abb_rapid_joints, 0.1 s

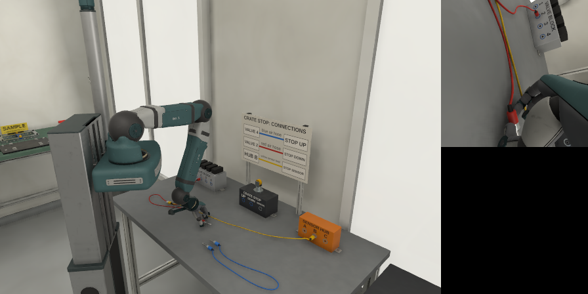R joints -42 85 123 -71 -36, 321 228 818, 39 -13 -91, 33 94 1, 8, tips 17 27 106, 19 57 107, 6 43 74. Torso joints 869. Base. Camera 276 -1020 1625, 9 94 -33, 100 -10 -1
MoveAbsJ [-42.3,84.7,122.6,-70.8,-36.2], vmax, fine, tool0;
g_MoveTo 8.3;
Set_thumb [17.2,27.0,106.2];
Set_index [18.5,57.2,107.2];
Set_middle [6.1,43.4,74.3];
Set_torso [868.6];
Set_base [0.0,0.0,0.0];

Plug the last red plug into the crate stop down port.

MoveAbsJ [-42.2,85.0,122.4,-70.7,-36.4], vmax, fine, tool0;
g_MoveTo 7.3;
Set_thumb [17.2,28.0,106.2];
Set_index [18.5,56.2,107.2];
Set_middle [5.8,43.3,74.2];
